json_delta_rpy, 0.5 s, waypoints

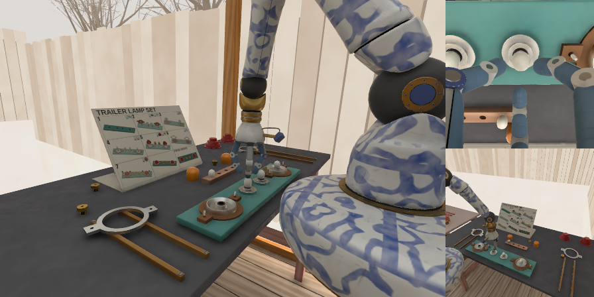R 402 -130 88, 0 0 -100, 51 86 0, 35, tips 0 -25 147, 22 13 147, -23 13 147. Base. Camera 92 486 319, 53 -81 -23, -83 -56 3

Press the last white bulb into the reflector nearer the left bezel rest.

{"arm": {"position": {"x": 122.7, "y": -32.2, "z": 14.9}, "rotation": {"roll": -0.1, "pitch": -0.2, "yaw": -7.5}, "thumb": {"thumb_x": 0.0, "thumb_y": -0.1, "thumb_z": 0.0}, "index": {"index_x": 0.3, "index_y": -0.3, "index_z": 0.0}, "middle": {"middle_x": -0.1, "middle_y": 0.2, "middle_z": 0.0}}}
